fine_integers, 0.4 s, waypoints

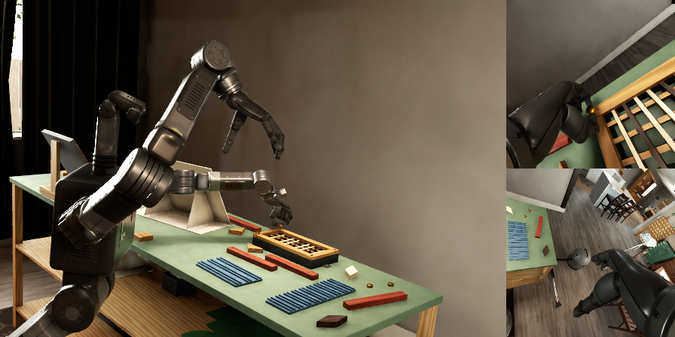R 423 -272 1362, 0 0 -100, 100 0 0, 96, tips 15 -12 123, 21 106 124, 4 106 125, -13 107 122, -28 104 102. L 558 639 915, 1 2 -100, -73 -68 -2, 7, tips 18 -32 106, 20 -61 108, 6 -45 63, -11 -43 56, -22 -42 51. Base. Camera 424 -1570 1572, 0 98 -19, 100 1 7
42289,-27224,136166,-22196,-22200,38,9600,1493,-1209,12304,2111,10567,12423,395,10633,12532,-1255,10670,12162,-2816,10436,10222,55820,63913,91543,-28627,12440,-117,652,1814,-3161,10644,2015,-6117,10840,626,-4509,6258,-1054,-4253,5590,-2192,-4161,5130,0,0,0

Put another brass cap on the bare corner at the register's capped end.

42281,-27222,136169,-22187,-22191,33,9600,1492,-1200,12307,2113,10562,12425,393,10631,12533,-1256,10665,12164,-2816,10434,10224,55822,63890,90781,-28629,12442,-112,0,1785,-4164,10102,2026,-4882,10138,629,-4430,6309,-1076,-4280,5550,-2117,-4076,5218,5,-4,-6
